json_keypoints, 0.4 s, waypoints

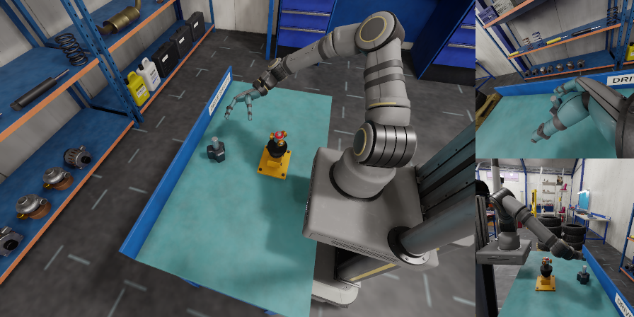R 467 -136 200, -2 88 -48, 97 -10 -23, 81, tips 13 -9 104, 18 85 105, 3 87 105. Base. Camera 266 417 747, 21 -55 -81, -95 -31 -4
{"arm": {"points": [469.9, -241.5, 258.2, 418.2, -131.5, 211.8, 515.7, -141.3, 189.0], "thumb": [13.0, -8.5, 103.9], "index": [17.8, 85.3, 105.5], "middle": [3.4, 87.1, 105.3]}, "base": [0.0, 0.0, 0.000]}

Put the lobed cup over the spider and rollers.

{"arm": {"points": [560.8, -180.1, 242.1, 490.6, -111.9, 156.3, 588.8, -90.4, 152.0], "thumb": [13.1, -8.7, 104.3], "index": [17.7, 87.1, 105.7], "middle": [3.4, 87.3, 105.3]}, "base": [0.1, 0.1, 0.000]}
